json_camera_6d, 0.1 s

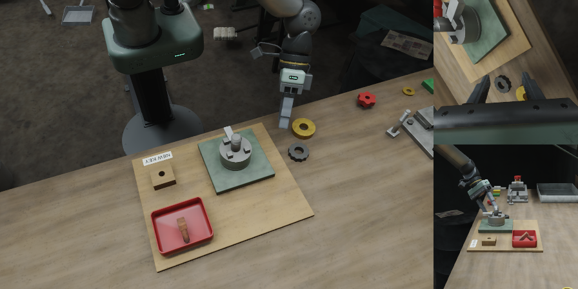R 159 -59 733, -10 93 35, 16 -33 93, 58. Camera 622, -2 -58 -81
{"arm": {"position": [0.159, -0.059, 0.733], "rotation": [-0.981, -0.154, 0.118, 0.163, -0.328, 0.931], "gripper": 0.058}}

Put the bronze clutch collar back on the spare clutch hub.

{"arm": {"position": [0.191, -0.059, 0.741], "rotation": [-1.000, -0.001, 0.009, 0.008, -0.610, 0.792], "gripper": 0.066}}
